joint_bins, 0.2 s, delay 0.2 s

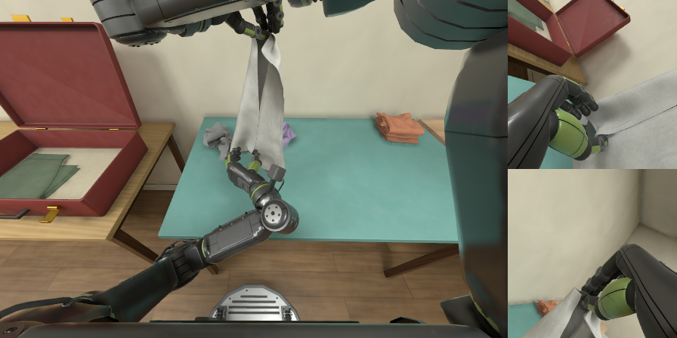R joints 142 -14 -116 73 68 -116 103, 510 -18 1312, 51 -60 -62, 40 -47 79, 0, tips 13 35 125, 20 48 125, 5 50 127, -12 47 121, -28 49 109. L joints 29 -2 -63 112 115 108 -38, 473 23 1028, 99 -13 -11, -13 -99 0, 37, tips 15 -21 124, 21 -72 125, 4 -73 125, -13 -73 122, -28 -75 109. Torso joints 400. Base. Head 0 48. Camera 101 1 1368, 67 0 -74, 0 -100 0

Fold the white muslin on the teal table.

128 128 128 128 128 128 128 0 128 128 128 128 128 128 128 128 128 128 128 128 128 128 128 129 129 127 127 129 129 130 98 128 128 128 128 128 128 128 128 128 128 128 128 128 128 128 128 128 128 128 128 128
